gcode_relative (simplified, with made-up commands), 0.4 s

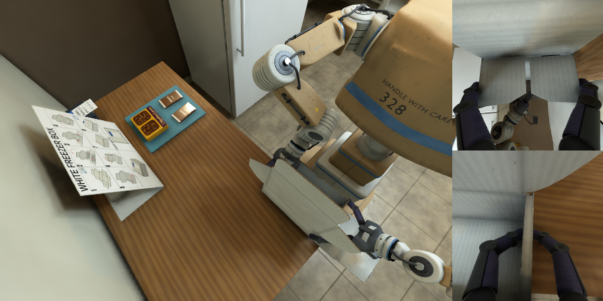R 439 -183 846, 68 -1 -73, 1 -100 2, 5, tips 0 -13 145, 0 9 146. L 394 27 871, 2 -79 -61, 100 -1 5, 126, tips 0 88 137, 0 -85 140. Base. Camera 667 -76 1574, -25 -38 -89, -73 67 -8

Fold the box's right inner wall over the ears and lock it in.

T1 G91 G1 X-0.4 Y-0.1 Z-6.9 A-0.5 B-0.1 C0.0 S0.0
T2 G91 G1 X-0.2 Y0.2 Z0.3
T2 M100 (thumb) 0.0 -1.7 1.1
T2 M100 (index) 0.0 2.1 1.1
